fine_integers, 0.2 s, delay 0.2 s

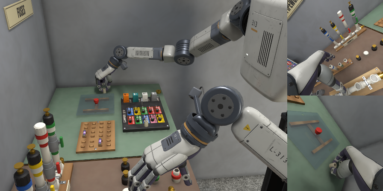R 623 -566 23, 3 -14 -99, 97 25 0, 4, tips 14 32 124, 16 59 126, 6 44 70, -10 40 62, -21 40 56. L 471 298 203, 0 1 -100, -100 0 0, 96, tips 15 12 123, 21 -106 124, 4 -106 125, -13 -107 122, -28 -104 102. Base. Camera 557 707 629, -10 -88 -46, -99 11 0
62299,-56560,2314,18509,23967,-1341,420,1436,3196,12398,1569,5864,12555,645,4367,6993,-963,4003,6201,-2114,3992,5584,47130,29783,20344,-22179,22174,84,9600,1504,1198,12309,2111,-10565,12424,402,-10619,12530,-1255,-10691,12154,-2814,-10436,10223,0,0,0

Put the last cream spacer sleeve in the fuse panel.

60049,-54222,7500,18507,23959,-1341,0,1661,4496,11948,1779,4527,12118,650,4377,6521,-957,4108,5750,-2091,4069,5240,47125,29785,20348,-22178,22173,83,9600,1502,1197,12309,2111,-10565,12424,402,-10618,12530,-1256,-10692,12154,-2815,-10436,10223,-1,-10,-4
